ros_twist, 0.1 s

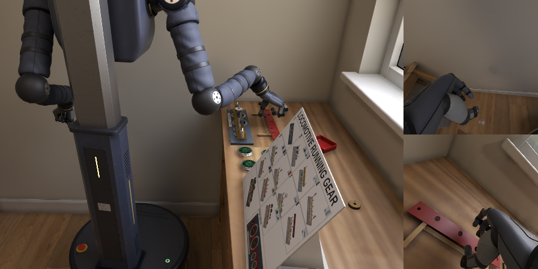R 274 -575 798, 0 0 -100, 18 -98 0, 28, tips 16 17 107, 16 76 107, 6 43 75, -10 40 66, -21 39 60. L 204 317 706, 0 0 -100, -70 -72 0, 10, tips 15 -29 124, 15 -64 126, 6 -44 74, -10 -40 66, -22 -39 59. Base. Camera -1017 -492 1418, 86 14 -49, 17 -99 1

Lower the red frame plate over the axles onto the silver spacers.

right_twist: {linear: {x: -0.001, y: 0.001, z: -0.103}, angular: {x: 0.00, y: 0.00, z: 0.00}}
right_gripper: {position: 0.028}
right_thumb: {thumb_x: 0.000, thumb_y: 0.000, thumb_z: 0.000}
right_index: {index_x: 0.000, index_y: 0.000, index_z: 0.000}
right_middle: {middle_x: 0.000, middle_y: 0.000, middle_z: 0.000}
right_ring: {ring_x: 0.000, ring_y: 0.000, ring_z: 0.000}
right_little: {little_x: 0.000, little_y: 0.000, little_z: 0.000}
left_twist: {linear: {x: 0.000, y: 0.000, z: 0.000}, angular: {x: 0.00, y: 0.00, z: 0.00}}
left_gripper: {position: 0.010}
left_thumb: {thumb_x: 0.000, thumb_y: 0.000, thumb_z: 0.000}
left_index: {index_x: 0.000, index_y: 0.000, index_z: 0.000}
left_middle: {middle_x: 0.000, middle_y: 0.000, middle_z: 0.000}
left_ring: {ring_x: 0.000, ring_y: 0.000, ring_z: 0.000}
left_little: {little_x: 0.000, little_y: 0.000, little_z: 0.000}
cmd_vel: {linear: {x: 0.000, y: 0.000}, angular: {z: 0.00}}
